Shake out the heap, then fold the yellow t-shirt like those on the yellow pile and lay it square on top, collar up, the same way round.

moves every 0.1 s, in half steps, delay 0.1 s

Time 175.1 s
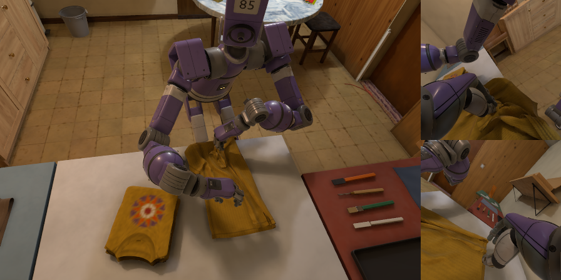C553 R527692335532595496594468511033t515523624i521570626m504571625r488570622e461689388 L526708404499600503598500522000t514455624i522448626m504452625r487450621e609696432

L516484502t500500499i500502499
L514486503t501497499
L508492501t501496499m500501500
hold
hold
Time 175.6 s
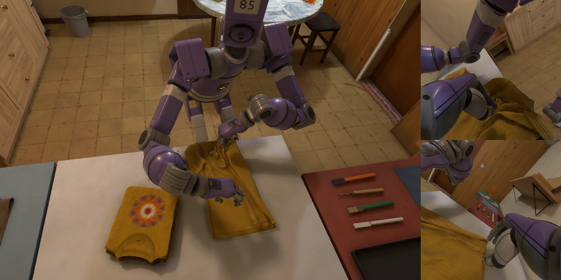C553 R527692335532595496594469511033t515523624i521570626m504571625r488570622e461689388 L530704405500600503598500522000t512459624i521452625m503449626r487449621e611694432

hold
Lt502497499i501498501
Lm501501500
Lt501497499m501501499
Lm501502499
hold
Lt501497499i500501499
hold
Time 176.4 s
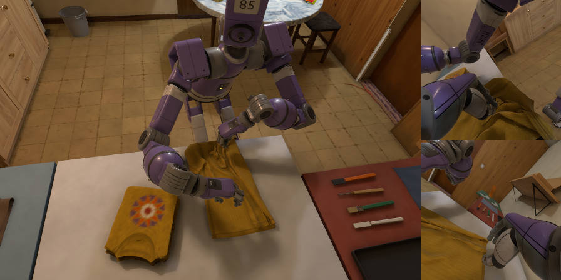C553 R527692335532595496594469511033t515523624i521570626m504571625r488570622e461689388 L530704405500600504598500522000t513458623i523449626m504449626r487449621e611694432

hold
Li500499500
hold
hold
hold
hold
hold
Lt501497499
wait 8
Li500498500
hold
hold
Lt500497498
hold
hold
L496504499t501497499i501497500m500501499
L491510495t501503500i501493502m500496500r500495501
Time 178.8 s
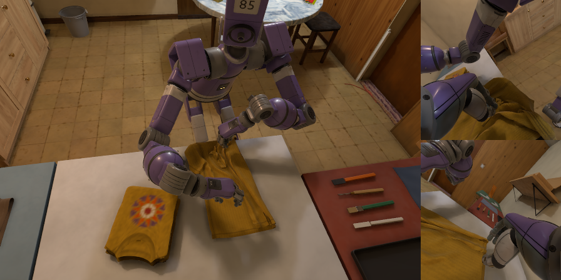C553 R527692335532595496594469511033t515523624i521570626m504571625r488570622e461689388 L530704405500600504598500522000t512459623i522452625m504450625r487449621e611694432

L486514491t500512501i502483503m500490501r501492500
L486516491t500518501i502479502m499486501r501488500
L486518493t500515501i501482501m500489500r500486500
L486520493t501508500i499494498m500490499
L488520493i498496498
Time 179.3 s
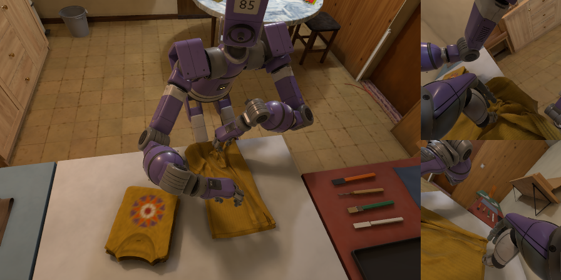C553 R527692335532595496594469511033t515523624i521570626m504571625r488570622e461689388 L526708403500600504598499522023t512474624i524435628m503438626r488437622e608696432

L491522496t501500500
L493524497
L494524498t501499501
L496524500
L496524500i499501499
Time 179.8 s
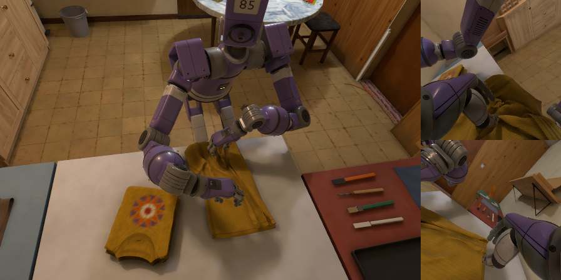C553 R527692335532595496594469511033t515523624i521570626m504571625r488570622e461689388 L524714402500600504598500522030t514476624i522431626m504432625r487431622e607698433

L496524499t501499500i499501500
L498522499
L500520500
L500516500
L500510500
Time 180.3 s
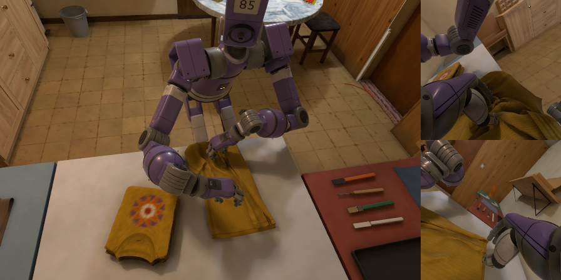C553 R527692335532595496594469511033t515523624i521570626m504571625r488570622e461689388 L523721402500600504598499522028t515475624i521431626m504432625r487431622e607701435

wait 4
L500502500i501500499
hold
hold
Li500499500
L500502500
Li500499501
hold
L498502499
hold
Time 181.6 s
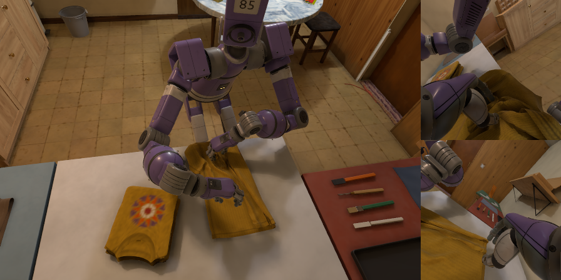C553 R527692335532595496594469511033t515523624i521570626m504571625r488570622e461689388 L523722402500600504598500522028t515475624i521432625m504432625r487431622e607702436

L500502500
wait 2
Lt500498500i500503500m500502500r500504500
Lt500495500i500505500m500505500r500506500
Li500505500
Lt500495500i500505500m500505500r500506500
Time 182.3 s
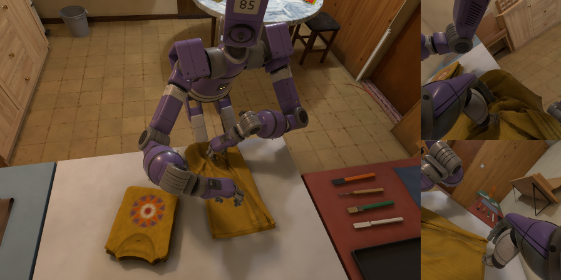C553 R527692335532595496594469511033t515523624i521570626m504571625r488570622e461689388 L523722401500600504598500522025t515474624i521434626m504433625r487434622e607702436

Lt500495500i500506500m500505500r500506500
Lt500495500i500506500m500505500r500506500
Lt500494500i500506500m500505500r500506499
Lt500494499i500507499m500505500r500506500
Lt500493499i500507499m500505500r500506500
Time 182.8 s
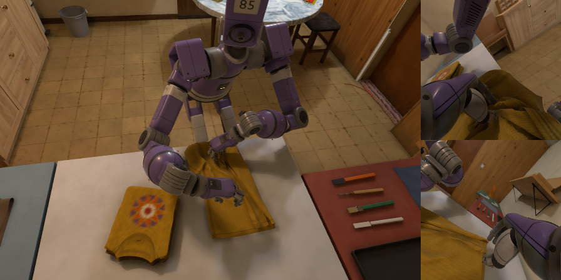C553 R527692335532595496594469511033t515523624i521570626m504571625r488570622e461689388 L523722401500600504598500522013t515469625i521441626m504441625r487443622e607702436

Lt500493499i500507499m501505500r500505500
Li499505500m501506500r500506500
Lt500494500i499505500m500506500
Lt500498499i500506498m500507499
Lt500497499i500504499m500505499
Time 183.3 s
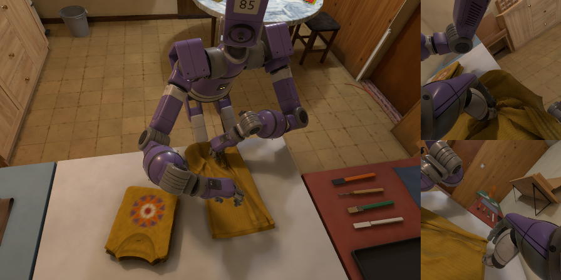C553 R527692335532595496594469511033t515523624i521570626m504571625r488570622e461689388 L523722401500600504598500522002t515465625i521448626m504447627r487452622e607702436

Lt501484495i499509497m501505497
Lt503471489i498513494m501507495
Lt504463484i498519491m501510494
L500502500
hold
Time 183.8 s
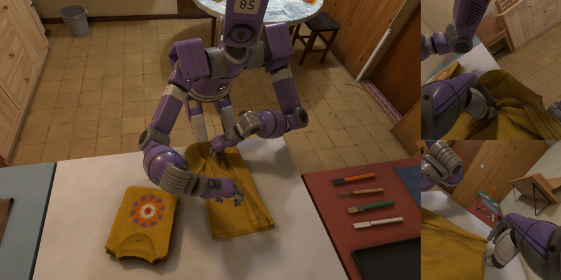C553 R527692335532595496594469511033t515523624i521570626m504571625r488570622e461689388 L523722401500600504598499522000t515463625i520449626m504450625r487453622e607702436

hold
hold
hold
hold
L500502500
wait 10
L500494500
L502488501
L504484501
L504480500
L506478500499500502500
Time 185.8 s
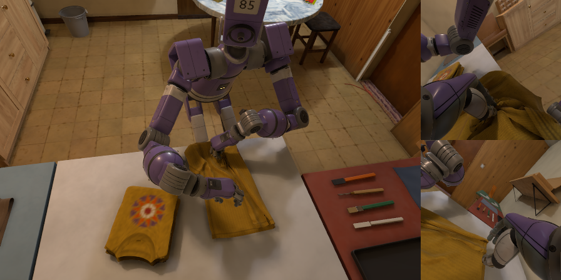C553 R527692335532595496594469511033t515523624i521570626m504571625r488570622e461689388 L523720402500600504598500522000t515462625i520449626m504450626r487453622e607701435

L506478500
L508478501
L509476504
L511478504
L513480505
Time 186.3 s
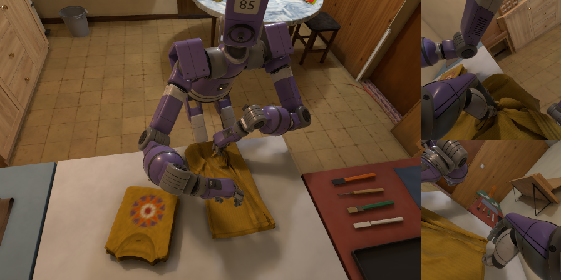C553 R527692335532595496594468511033t515523624i521570626m504571625r488570622e461689388 L525714402499600503598500522000t515462625i520449626m504450626r487453622e608699434

L514482503
L514482503
L513484505
L511488504
L506494502
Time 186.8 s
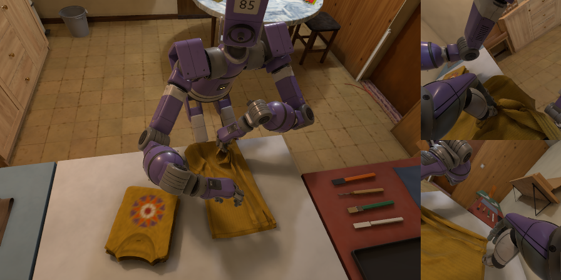C553 R527692335532595496594468511033t515523624i521570626m504571625r488570622e461689388 L529709403499600503598500522000t515462625i520449626m504450626r487453622e611696434

hold
hold
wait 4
L507492503
L516484504
L520480503
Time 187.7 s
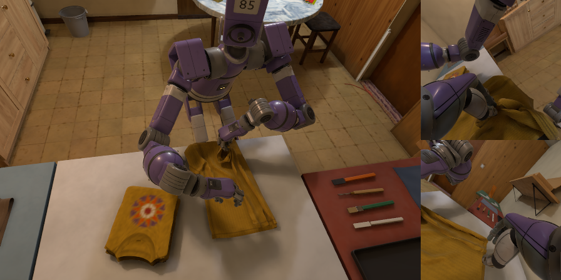C553 R527692335532595496594468511033t515523624i521570626m504571625r488570622e461689388 L531707404499600503598500522000t515462625i520448626m504450626r487453622e613695434

L522478504
L526476505
L527476508
L528476506
L531476507
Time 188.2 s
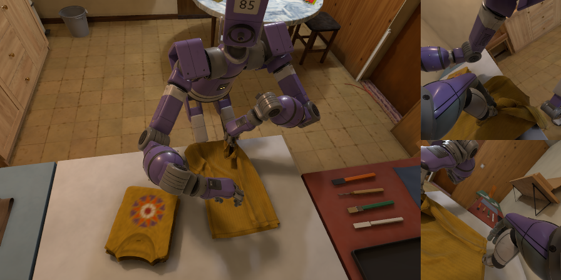C553 R527692335532595496594468511033t515523624i521570626m504571625r488570622e461689388 L537701405499600503598501522000t515462625i520449626m504450626r487453622e616693435

L533476508
L533480508
L536484507
L538486508
L538490508
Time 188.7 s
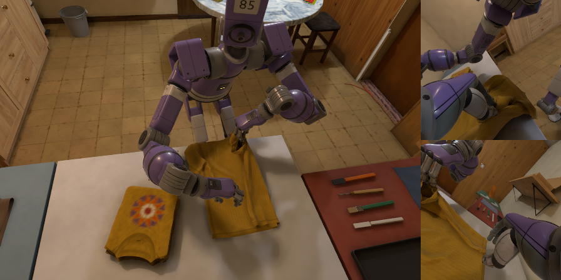C553 R527692335532595496594468511033t515523624i521570626m504571625r488570622e461689388 L547695407499600503598501522000t515462625i520449626m504450626r487453622e624689439

L540492508
L540494508
L540494508
L540496508
L540496508
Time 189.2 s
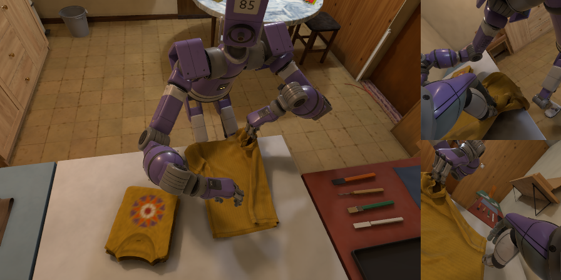C553 R527692335532595496594468511033t515523624i521570626m504571625r488570622e461689388 L557693409499600503598501522000t515462625i520449626m504450626r487453622e630689444

L540496508
L538496508
L538498508
L536498507
L532498506
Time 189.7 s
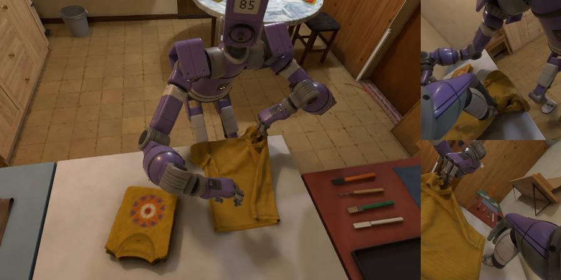C553 R527692335532595496594468511033t515523624i521570626m504571625r488570622e461689388 L568692412499600503598501522000t515462625i520449626m504450626r487453622e636688451

L532498506501500498500
L530500505
L524500505
L514500503
hold
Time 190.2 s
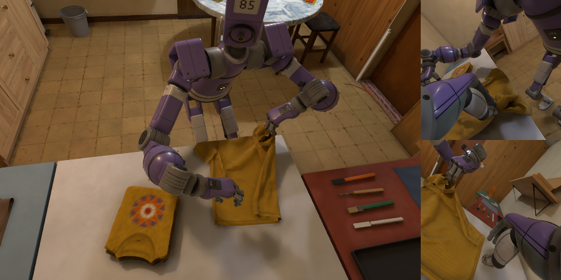C553 R527692335532595496594468511033t515523624i521570626m504571625r488570622e461689388 L576692413499600503598500522000t515462625i520449626m504450626r487453622e640687457

L500500500
hold
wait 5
R496510500500500504500
R491520501502502507500
R489526500501502509500
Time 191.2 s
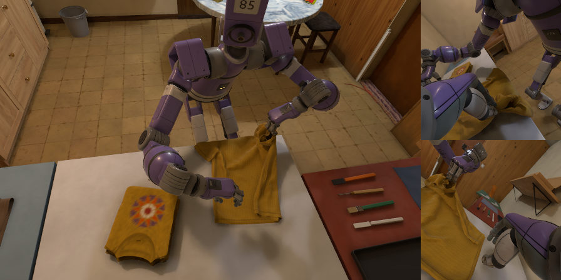C553 R527693335531595496595470511033t515523624i521570626m504571625r488570622e461689388 L576692413499600503598500522000t515462625i520449626m504450626r487453622e640687458

R489530500500502511500
R489536500500502511500
R489538502501504513500
R489538502501504513500
R491540501501502513500
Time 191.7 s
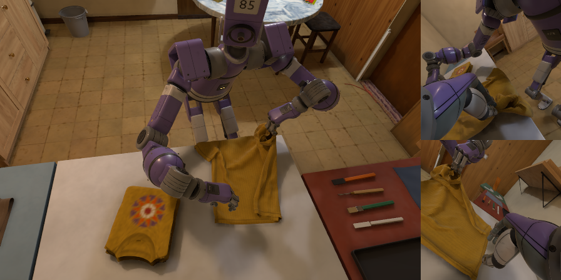C553 R523702336520598496598481507033t515523624i521570626m504571625r488570622e458691390 L576692413499600503598500522000t515462625i520449626m504450626r487453622e640687458

R491542501501502515500
R493540502500504513500
R493540502500504511500
R493540502501502509500
R495536502501502509500
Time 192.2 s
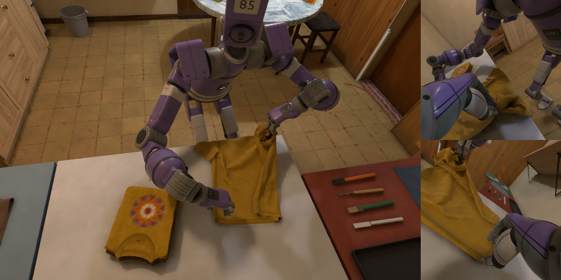C553 R520714336508600497600492504033t515523624i521570626m504571625r488570622e457693392 L576692413499600503598500522000t515462625i520449626m504450626r487453622e640687458

R497534501500502506500
R499530502500502504500
R497526501500502504500
R498514499
R500506500499500502500
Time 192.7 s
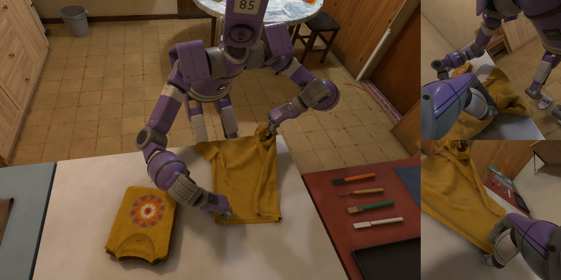C553 R519722336503600497600497503033t515523624i521570626m504571625r488570622e457695393 L576692413499600503598500522000t515462625i520449626m504450626r487453622e640687458

hold
hold
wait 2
R500502500
R500504500
R500506500
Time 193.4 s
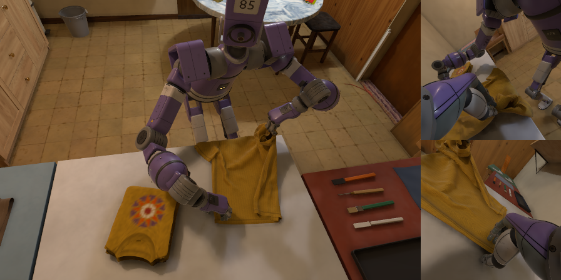C553 R519723336502600497600498503033t515523624i521570626m504571625r488570622e457695393 L576692413499600503598500522000t515462625i520449626m504450626r487453622e640687458

R500506500
hold
R500506500
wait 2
Rt500506500i500495500m500495500r500494500
R499504502
Ri500495500r500494500
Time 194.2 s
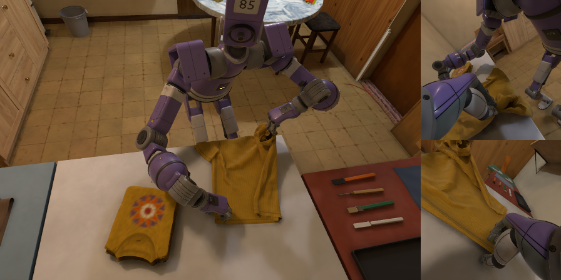C553 R519723336502600497600498503032t515523625i521569625m504570625r488570622e457695394 L576692414499600503598500522000t515462625i520449626m504450626r487453622e640687458

Rt500505500i500494500m500495500r500494500
Rt500504500i500494500m500495500r500494500
Rt500504500i500494500m500495500r500494500
Rt500505500i500493500m500495500r500494499
Rt500505500i500493500m500495500r500494500
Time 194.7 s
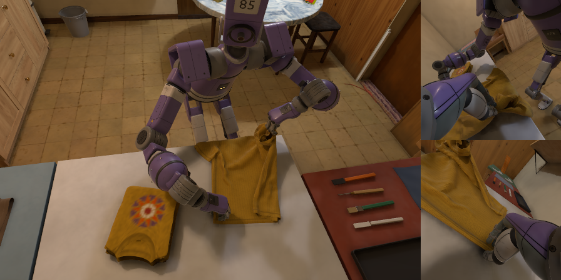C553 R520723337503600497600497503014t515532625i521561626m504561625r488559622e457695394 L576692413499600503598500522000t515462625i520449626m504450626r487453622e640687458

R498506499t500505500i500493499m500495500r500494500
R498506499t500505500i500492499m500495500r500495500
Rt500505500i500493499m500495500r500494500
R498504499t500505500i500494500m500495500r500494500
Rt500506500i500494499m500495500
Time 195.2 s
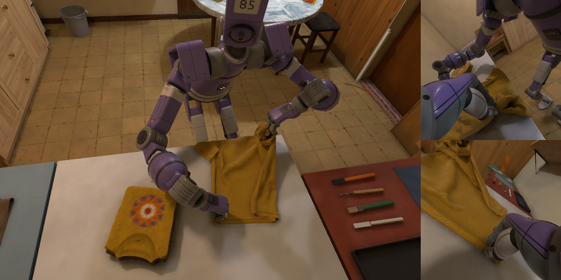C553 R520723337503600497600498503001t515538625i521553626m504555625r488551622e457695394 L576692413499600503598500522000t515462625i520449626m504450626r487453622e640687458

Rt500508499i500494498m500494499
Rt500507499i499496499m500496499
Rt501516494i498489496m501495497
Rt502528488i497482493m501492496
Rt504536482i497477489m501490494
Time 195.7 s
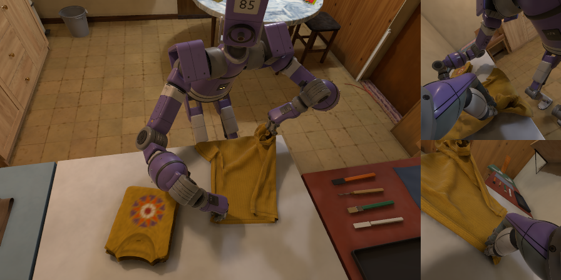C553 R520723336502600497600498503000t515539626i521553626m504551626r488546622e457695394 L576692413499600503598500522000t515462625i520449626m504450626r487453622e640687458

hold
Ri494480491
hold
Ri496479490
R500506500
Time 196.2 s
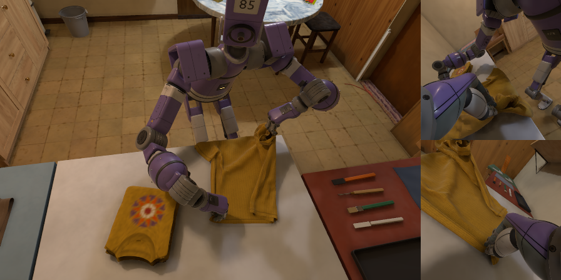C553 R519723336502600497600498503000t514540625i522551626m504550625r488546622e457695394 L576692413499600503598500522000t515462625i520449626m504450626r487453622e640687458

hold
R500504500
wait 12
R499500497 L497502497
R498496493500498500500 L491504495
R500494489 L488504491
R500492489500498500500 L486504491
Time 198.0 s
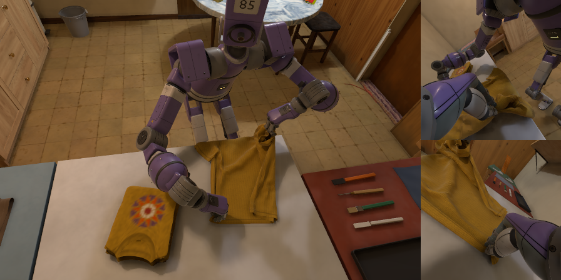C553 R519723336502600497600498504000t514540625i522551626m504550625r488546622e458695393 L575692413499600504598500522000t515462625i520449626m504450626r487453622e640687457

R500494487500496500500 L486506491
R501498485500496500500 L485506490
R499498485500496500500 L483506489
R498500482500496500500 L483504487
R499500480500496500500 L483504487
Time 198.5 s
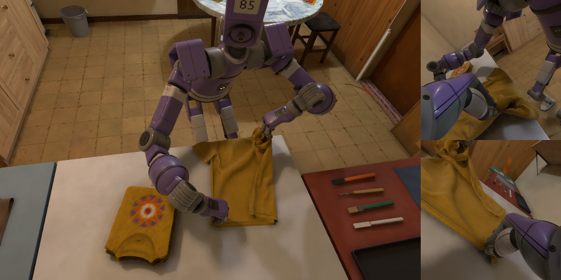C553 R519721332502600497600498507000t514540625i522551626m504550625r488546622e461693390 L571694410499600504598500522000t515462625i520449626m504450626r487453622e637688453

R501500481500496500500 L486504486
R500500483500496500500 L486504486
R500500483499494502500 L484504485
R499500480 L484504485
R499500480500496500500 L486502486
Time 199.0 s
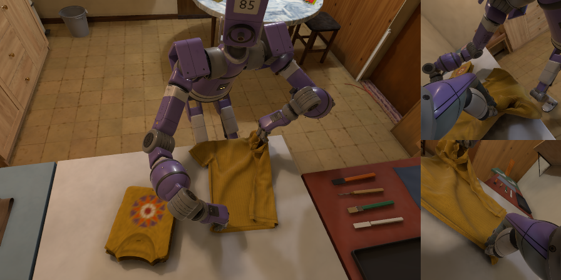C553 R519722327502600497599498512000t514540625i522551626m504550625r488546622e465690387 L567695406499600504598500522000t515462625i520449626m504450626r487453622e634689449

R501500481500496500500 L488502487
R500500483 L490502488
R499500485498498499500 L492502488
R499500487500496500500 L492500488
R499500491
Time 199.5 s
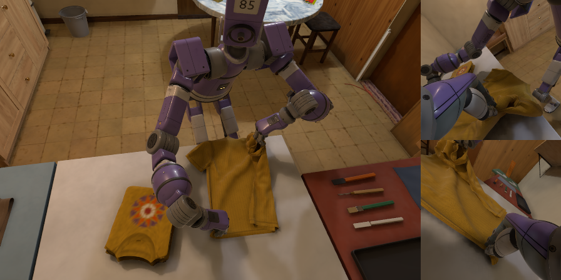C553 R519722322503600497599498515000t514540625i522551626m504550625r488546622e470687384 L564695403499600504598500522000t515462625i520449626m504450626r487453622e631689446

hold
hold
hold
R500500500
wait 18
Rt505533484r500501500
Rt503520491i499491496m501500498r499508501
Rt501495498i500510500m500514500r499523503
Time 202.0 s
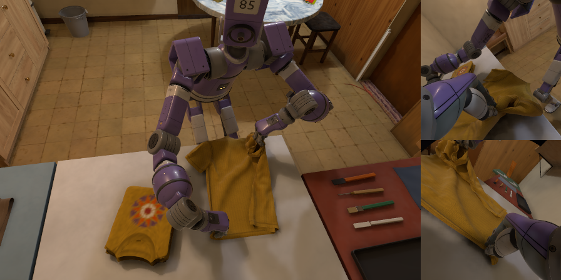C553 R519722321502600498599498515000t514541625i522551626m504551625r487548622e471686383 L563695402499600503598500522000t515462625i520449626m504450626r487453622e631689445

Rt501480500i499521500m501518501r499528501
Rt501476500i499521500m500522501r500519499
Ri499517499m500514500r501508498
Rt500492499i500507499r501503498
Rt500499500m500501500
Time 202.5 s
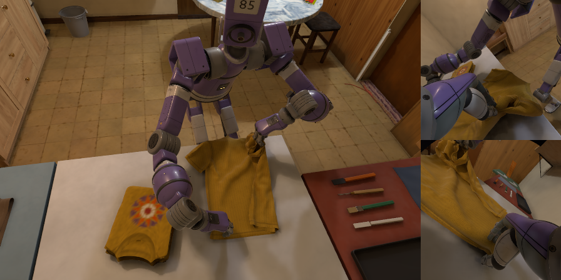C553 R519722321502600498599498515040t515519624i521574625m504574625r487573622e471686383 L563695402499600503598500522000t515462625i520449626m504450626r487453622e631689445

hold
hold
Ri500499500
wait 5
R500496500
R497480501
R497466503500502496500
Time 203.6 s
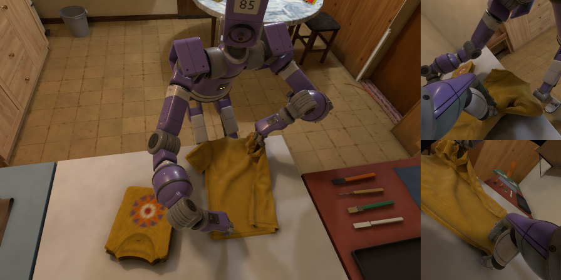C553 R519721321502600498599498515040t515519625i521574625m504574625r487575621e471686383 L563695402499600504598500522000t515462625i520449626m504450626r487453622e631689445

R497466507501504492500
R497474514504506491500
R496478522504510489500
R495480530503514486500
R495484541504514484500
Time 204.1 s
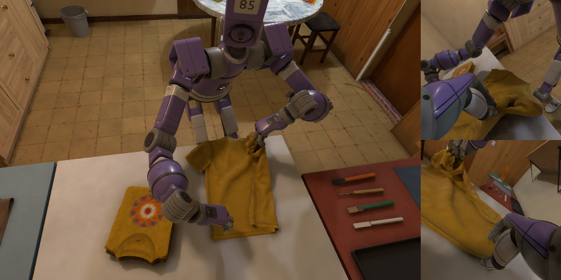C553 R518713324509600499599491510040t515519625i521574625m504574625r487575621e466687385 L563695402499600504598500522000t515462625i520449626m504450626r487453622e631689445

R495486547504512484500
R497490554505512487500
R496494556505512487500
R497496552504510489500
R500498547504508491500
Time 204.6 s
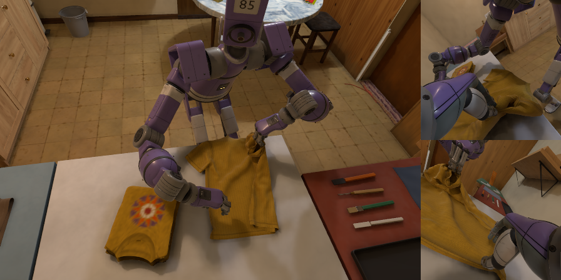C553 R518710339523597500597477496040t515519625i521574625m504574625r487575621e451696398 L563695402499600504598500522000t515462625i520449626m504450626r487453622e631689445

R501500526
R499500508
hold
hold
hold
hold
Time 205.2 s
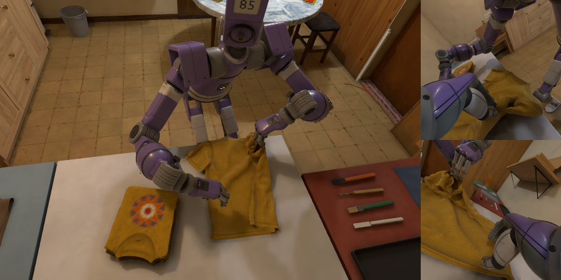C553 R518709344526597500596474493040t515519625i521574625m504574625r487575621e449698401 L563695402499600504598500522000t515462625i520449626m504450626r487453622e631689445

hold
R501498498 L500502500
R501490498e497488501 Le500498506
R500482500e496478500 L500502500e498492510
R500476500e497474501 Le499488515
R500472500e501472503 Le498486516
R500466500e501466503 L500502500e499482519
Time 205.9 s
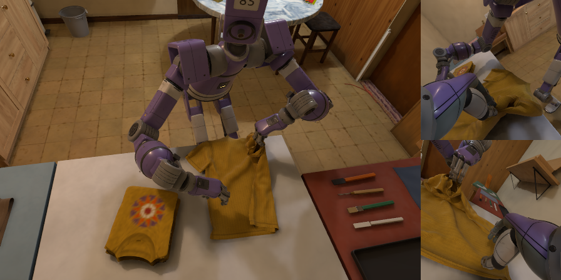C553 R518706344526597500596474493040t515519625i521574625m504574625r487575621e449694401 L563695402499600503598500522000t515462625i520449626m504450626r487453622e631687447

R500462500e501462503 Le499480521
R500462500e501462503 Le499478521
R500462500e501460503 Le499476521
R500462500e501460503 Le497476520
R500464500e501464503 L500500500e497478520
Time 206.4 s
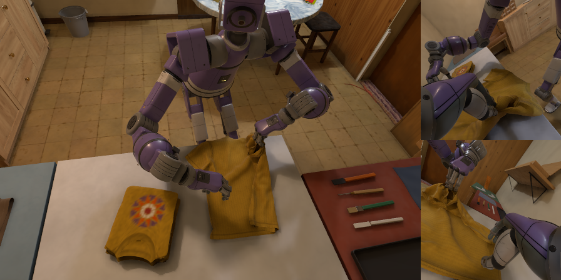C553 R518695344526597500596474493040t515519625i521574625m504574625r487575621e449683401 L563696402499600504598500522000t515462625i520449626m504450626r487453622e630681452

R500470500e501468503 Le497478518
R500476500e501474503 Le497480514
R500482500e501480503 L500498500e498486510
R500488500e501488503 Le499490508
hold
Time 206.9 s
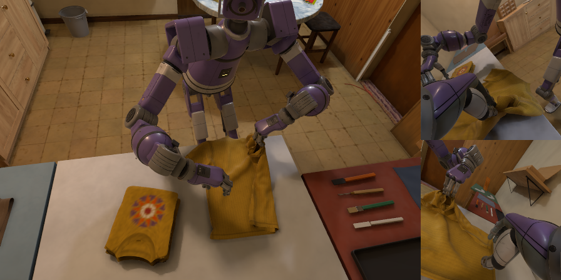C553 R518688344526597500596474493040t515519625i521574625m504574625r487575621e450675402 L563696402499600504598500522000t515462625i520449626m504450626r487453622e629676456

R500500500
hold
hold
hold
hold
R502498507503504497500t500496500i500504500m500504500r500504500
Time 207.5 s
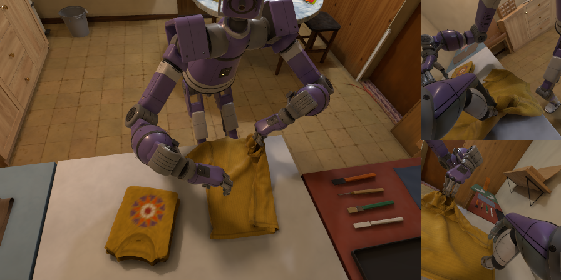C553 R518687344526597500596474493040t515519625i521574625m504574625r487575621e450674402 L563695402499600504598500522000t515462625i520449626m504450626r487453622e629675456

R504498512506508496500
R504500517507510494500r500503500
R506500517507510492500
R507500520507510492500
R507500520507512492500
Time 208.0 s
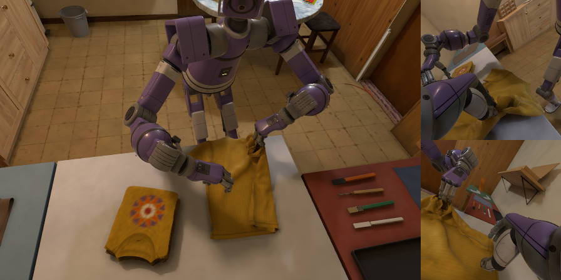C553 R519687347530595503594470485048t515515625i521578625m504578625r487579621e448677405 L563695402499600503598500522000t515462625i520449626m504450626r487453622e629675456

R507502522509512493500
R509502522509512493500
R509502522510514491500
R508502524510514491500
R509502527510514491500
